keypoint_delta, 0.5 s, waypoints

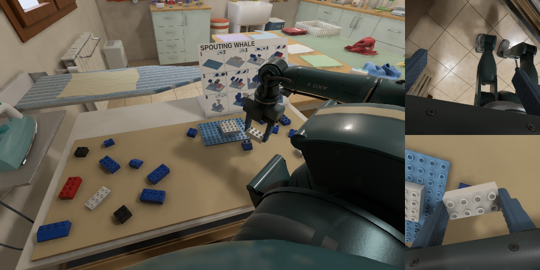R 182 408 456, -1 100 0, 68 0 -74, 62. L -391 187 -91, 0 100 0, 71 0 71, 110. Base. Head -45 43. Camera 1312, 0 68 74, 100 0 0

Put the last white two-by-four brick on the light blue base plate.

R479501574529499507471499496 L500500500 B500500500
